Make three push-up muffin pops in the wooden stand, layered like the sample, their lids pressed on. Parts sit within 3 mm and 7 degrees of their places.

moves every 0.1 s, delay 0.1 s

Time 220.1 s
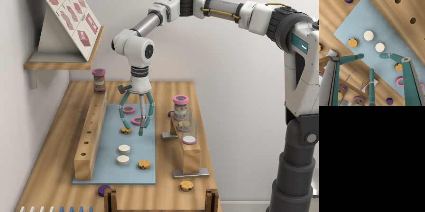C525 R480690600497600498472501596056t500465699i530517699m470517700e525592677

R470539500
R480527499
R490514500
hold
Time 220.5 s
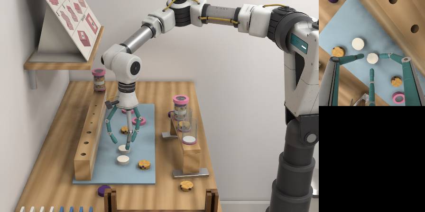C525 R470703600495600497471501596056t500465699i530517699m470517700e522599671

hold
hold
hold
R502503499t500502500i498499500m502498500
R503507499i497498500m503498500
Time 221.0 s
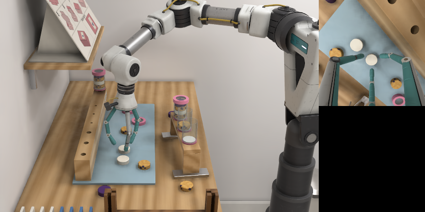C525 R469704600495600497471501596056t500465699i530517699m470517700e521600671

R503511499t500501500i499499500m502499500
R503511499t500503499i497498499m503498499
R502507499t500501500i501500500m499500500
Ri501500500
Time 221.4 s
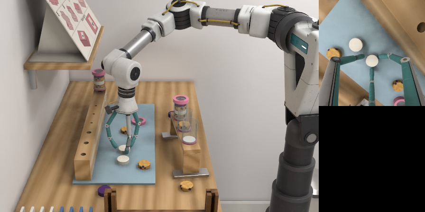C525 R470708600495600497471501596049t500468699i527515699m474515699e521602671

Ri501501501
Rt500502500i498499500m503499500
Rt500505500i496498500m505498500
Ri496498500
Rt500505500i496498500m504498500
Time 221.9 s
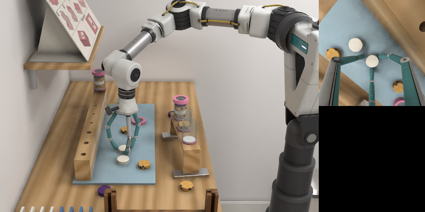C525 R470708600495600497471501596047t500470699i526515699m475515699e521603670

Rt500505500i496498500m504498500
Ri496498500m503498500
Rt500501499i498499499m503498499
hold
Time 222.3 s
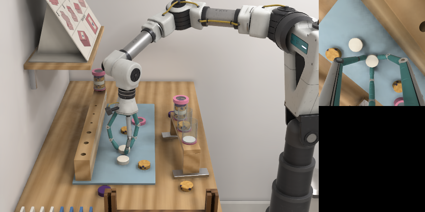C525 R470708600495600497471501596038t500475700i523513700m478513700e521603670

hold
Rt500501500m502499500
R501499499i498499500
hold
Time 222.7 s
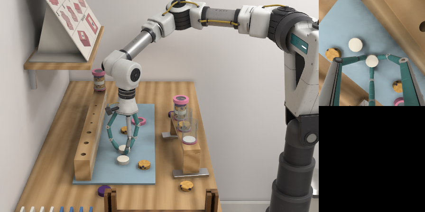C525 R470708600495600497471501596038t500475699i523513699m479512699e521603670

hold
hold
R502493499m502499499
R504485499
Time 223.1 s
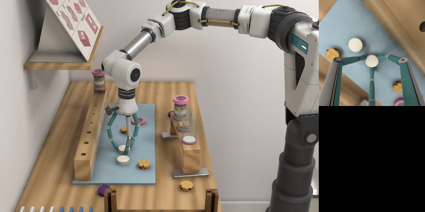C525 R470708600495600497471501596038t500475699i523513699m479512700e521603670

R513473499
R523462499
R534454500
R540450500e514471522
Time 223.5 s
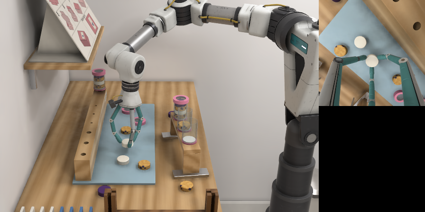C525 R474699600494600497471501596038t500475699i523513699m479512699e522599673

R545449500i499498500
R546449500
R547450500
R548451500i498499499
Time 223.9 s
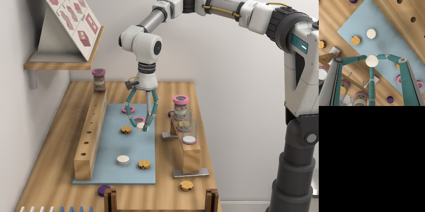C525 R488683600494600497471501596038t500475699i523512700m479512699e527589680

R549452499
R550453499i498500499m501499500e517478516
R552455499
R553460500
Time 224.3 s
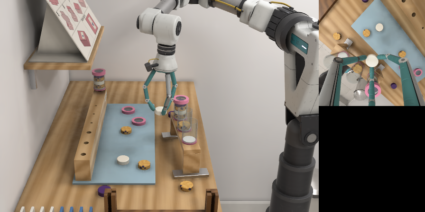C525 R502669600494600497471502596038t500475699i523512699m479512699e533582686

R553474500
R548489500i499499500
R534504500
R519510499
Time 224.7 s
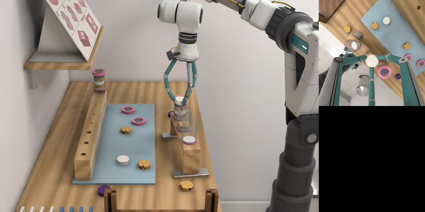C525 R521659601494600497471501596038t500475699i522513699m478512699e537577690

R508510499
hold
hold
hold
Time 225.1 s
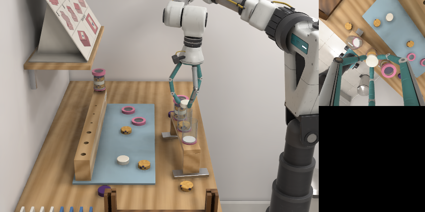C525 R524662601494600497471501596038t500475699i523513699m478512699e537578690

hold
R500502497e501499501
R499505496
R499507495
R499508496
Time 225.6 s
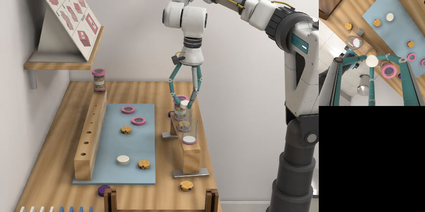C525 R524663601495600497471501596038t500475699i523513699m478512699e537578689

Rt500501500i499500500m501500500
Rt500499500i501500500m499500500
R501500499t500498500i501501500m499501500
Rt500497500i502501500m498501500
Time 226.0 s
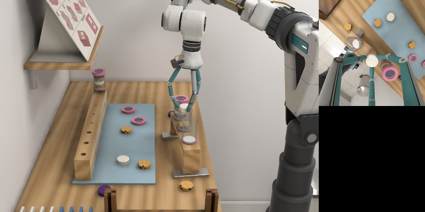C525 R523665600495600497471501596038t500475699i523513699m478512700e536578689

Rt500496500i504502500m495503500
Ri503502500
Rt500498500
Rt500499500
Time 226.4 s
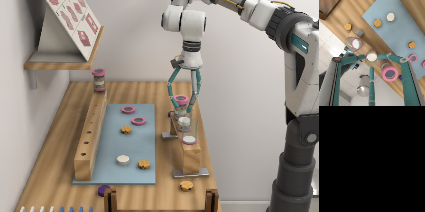C525 R523665600495600497471501596047t500470699i526515699m474515700e536578689

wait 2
R501492499t500496500i503502500m497502500
R499484497
R490476491500499500500
R478476483501498499500
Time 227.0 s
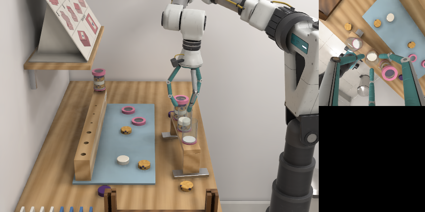C525 R523663600495600497471502596054t500466699i529517699m471517700e536578689

R465492474
R457513468501498499500e476504466
R455532466501498499500e473513463
R456542468501497499500e474519463
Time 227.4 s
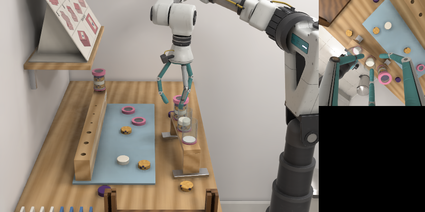C525 R513660593496600498469501595056t500466699i530517699m470517700e531576681

R460548470501497499500e475526463
R463553473501497499500e478529466
R466556475501497499500e480532466
R470558477e483533468
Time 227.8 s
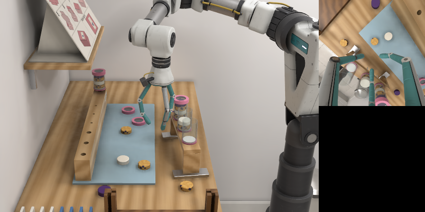C525 R499675583499600499466500594056t500466699i530517699m470517700e522583667

R476558482500498500500
R482556486500498500500
R490545491
R495532495
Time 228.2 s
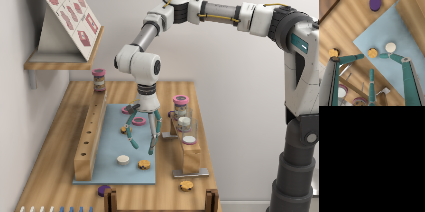C525 R490695576500600500464500593056t500466699i530517699m470517700e516594656

R498517497
hold
hold
hold
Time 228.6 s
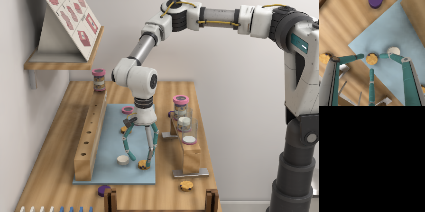C525 R488704575500600500463500593056t500466699i530517699m470517700e515599654

hold
R502503500t500501500i498499500m502499500
R503507500t500502500i497498500m503498500
R503510500t500501500i499499500m502499500
R502510499t500502500i498499500m503498499
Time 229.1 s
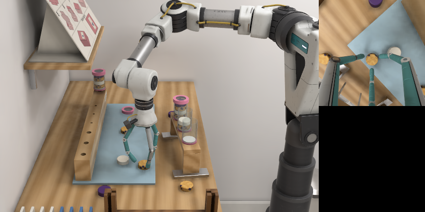C525 R488706575500600500463500593052t500467699i528516699m472516700e515600654

R501507499t500501500i501500500m500501500
Rm499500500
hold
Rt500502500i498499500m502499500
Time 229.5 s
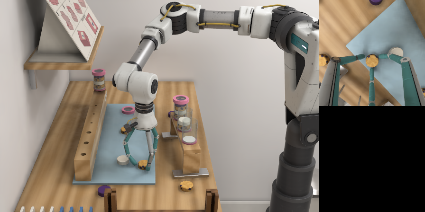C525 R488708575500600500463500593051t500468699i528516699m472516699e515602653

Rt500508500i496498500m504498500
Rt500504500m504498500
Rt500504500i496498500m504498500
Rt500503500i496498500m504498500
Rt500504500i496498500m504498500
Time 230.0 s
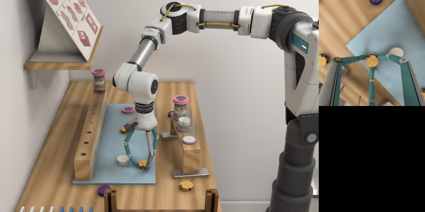C525 R488708575500600500463500593041t500473699i524513699m476514699e515602653

Rt500501500
Ri498499499
Rm502499499
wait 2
R501491499
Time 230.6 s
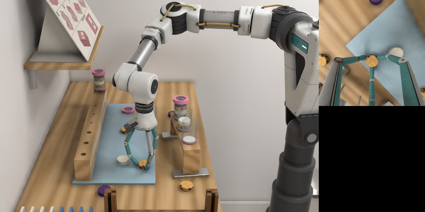C525 R488708575500600500463500593038t500475699i522513699m478513699e515602653

R502482500
R506465502
R511451506i499499500m501499500
R518440511e509465522
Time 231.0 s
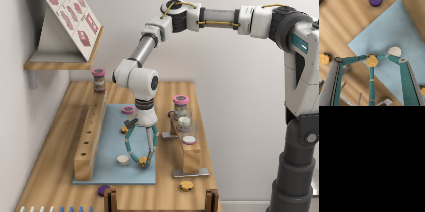C525 R489703576500600500463500593038t500475699i522513699m478513699e516599655

R524436516
R530436520
R534438522
R538441525
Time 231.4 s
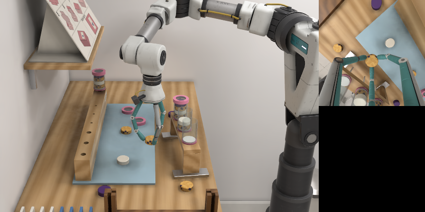C525 R495683580499600500463500593038t500475699i523512699m478513699e519587663

R541444527
R544449530e526477537
R546455531e528481539
R547472532e528489538
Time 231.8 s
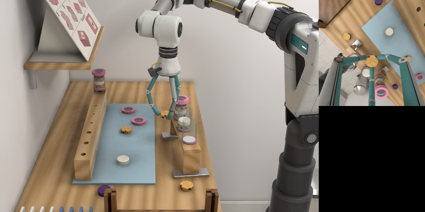C525 R508664590499600499463500593038t500475699i523512699m478513699e527578676

R544490529e524500534
R532507521e516506524
R518515511t500503499i497499499m503498499
R507513503
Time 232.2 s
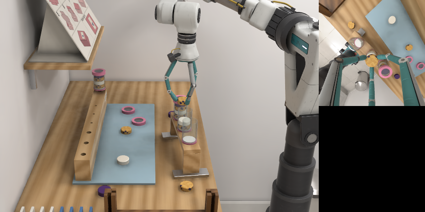C525 R523659600499600499463500593038t500475699i523512699m478513699e535576687

Ri498499500
hold
Rt500501500i498498500
hold
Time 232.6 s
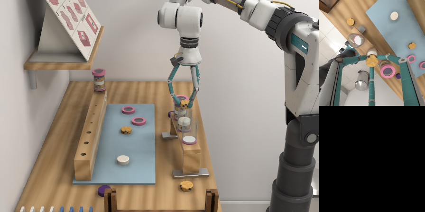C525 R524662601500600500463500593037t500476699i522513699m478512699e535577688

hold
R499502497
R498506496
R498509496
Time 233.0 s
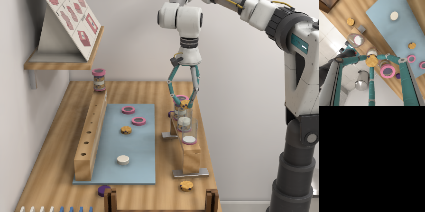C525 R524662601500600500463500593037t500475699i522512699m479512699e535577687

R499509497i498499500m502499500
Rt500501500i499500500m501500500
R501502499t500499500i501500500m499500500
Rt500498500i501501500m499501500
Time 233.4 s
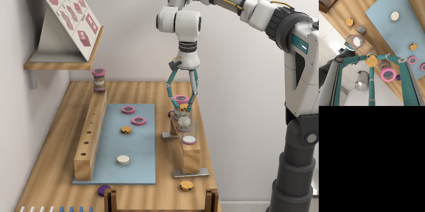C525 R523665600500600500463500593037t500475699i522512700m478512699e534579686

Rt500497500i502501500m498501500
Rt500497500i503502500m497501500
Rt500496500i504502500m496502500
Ri503502500m497502500
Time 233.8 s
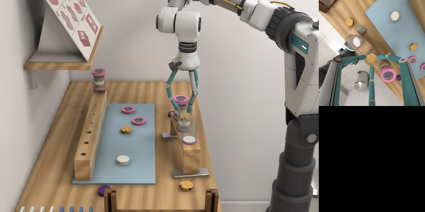C525 R523666600500600500463500593042t500472699i524513700m476513699e534579686

Rt500498500
Rm499501500
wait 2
R501493499t500496500i503502500m497502500
R499486497
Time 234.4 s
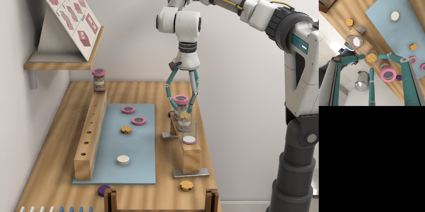C525 R523666600500600500463500593050t500469699i527515700m473515699e534579686

R490480488
R478480477
R465491466e481494468
R458505459e476500461
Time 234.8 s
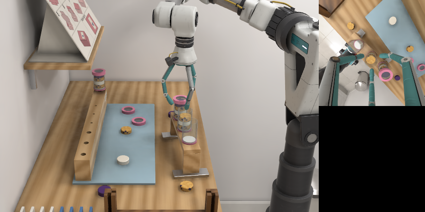C525 R518660596500600500463500593056t500465699i530517700m470517699e532577684

R455518457e474507456
R455525457
R455528458
R456531459
